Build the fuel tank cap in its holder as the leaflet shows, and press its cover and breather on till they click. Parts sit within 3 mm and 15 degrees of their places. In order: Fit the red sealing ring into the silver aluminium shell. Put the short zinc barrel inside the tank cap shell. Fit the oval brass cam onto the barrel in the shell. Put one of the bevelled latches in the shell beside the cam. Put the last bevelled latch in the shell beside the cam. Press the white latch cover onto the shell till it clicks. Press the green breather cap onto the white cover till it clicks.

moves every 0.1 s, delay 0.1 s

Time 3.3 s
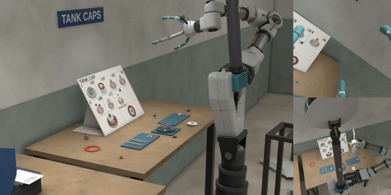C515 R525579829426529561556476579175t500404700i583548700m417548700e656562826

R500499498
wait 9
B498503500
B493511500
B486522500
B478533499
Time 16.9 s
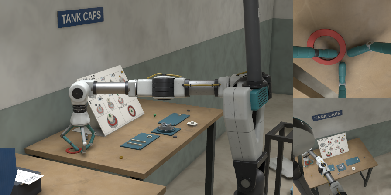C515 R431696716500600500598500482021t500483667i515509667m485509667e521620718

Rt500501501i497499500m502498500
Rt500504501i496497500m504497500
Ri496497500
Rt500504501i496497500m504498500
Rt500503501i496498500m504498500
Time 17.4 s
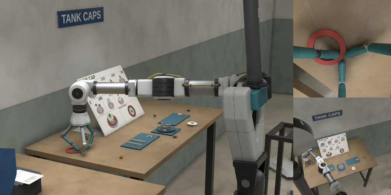C515 R431696716500600500598500482011t500488666i510506667m489506667e521620718

Rt500498501i496498500m504498500
Ri496497500m504497500
Rt500501500i499499499m501499499
Rt500504499i497498498m503498498
hold
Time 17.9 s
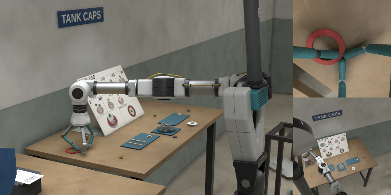C515 R431696716500600500598500482008t500488666i508505667m492505667e521620718

hold
Ri497497498m502497498
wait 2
R502502499
R502501499
hold
R502500499
hold
R502499499
Ri498496498
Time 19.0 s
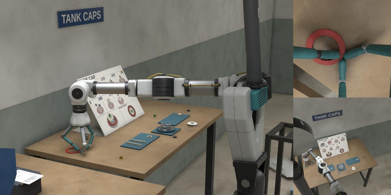C515 R431696716500600500598500482008t500488666i508505667m492505667e521620718

R502497499
R502490499
R502479499
R506463501500498502500
R511452504501497504500
R519452511501494507500t500504499m502496498
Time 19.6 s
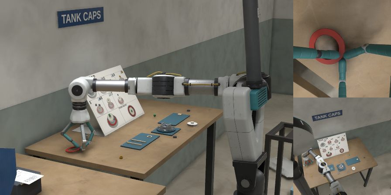C515 R431689716499600500599501483006t500489666i507504666m493505666e522617724

R527457518502491510500t500505498m501497500
R535464522503488511500i499497500
R542471527505485513500
R548478530506483513500m500497500
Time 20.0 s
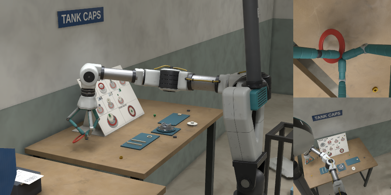C515 R438676722488599502599512492005t500488667i506503666m494504666e534615748

R552485533508482513500i500497500
R554491534510481512500e564510561
R555495535511481511500
R556497537512480508500
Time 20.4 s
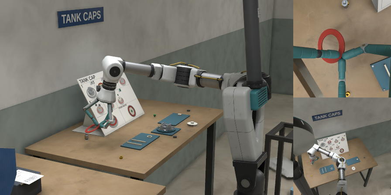C515 R453671734472596507596526513005t500488668i507503666m493503666e554618769

R557499539512480504500
R558499541512479500500t500506496i500498500
R559499542512480496500
R559499543512479494500
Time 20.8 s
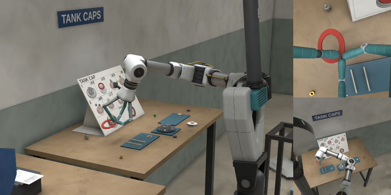C515 R470671747465593513588528537005t500488667i507503666m493503666e574618781

R558499543511480493500
R557499543508479493500
R555499543501479492500
R552498542495479493500
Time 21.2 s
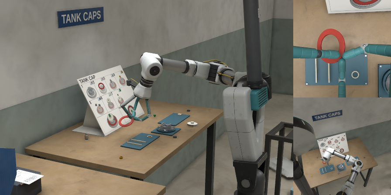C515 R488671762468593516579517559005t500488667i507504666m493504666e594617787

R547498540489480494500
R543498537485481496500
R541499535483481497500
R540500535483481498500
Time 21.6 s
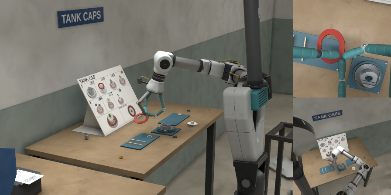C515 R503671773472596498566520573005t500488667i507504666m493504666e611618789

R540502534483482500500
R540505533482483501500
R541508532481484503500
R539513530481486503500
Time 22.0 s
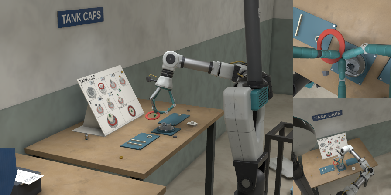C515 R516672783475594475551535579005t500488667i507504666m493504666e622621789

R535520523484489503500e518507497
R527525514488492503500
R516525504493495502500t500506496m500498501
R507521497
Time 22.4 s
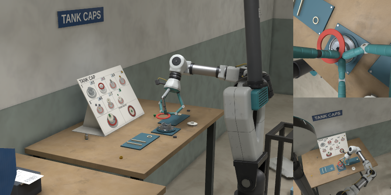C515 R527678789477587456540550577005t500488667i507504666m493504666e627623788

R501513495
Rt500502500i496499498m504499497
Ri495498497
Rt500501501
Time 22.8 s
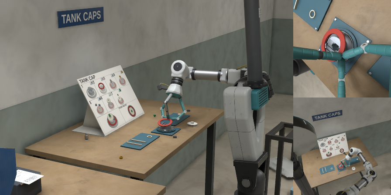C515 R528682789477586454539552577002t500493664i506504667m494504667e627624788

Rt500502500m503498498
Rm504499499
Rt500498503i501501502m499501502
Rt500502503i497498502m503499502
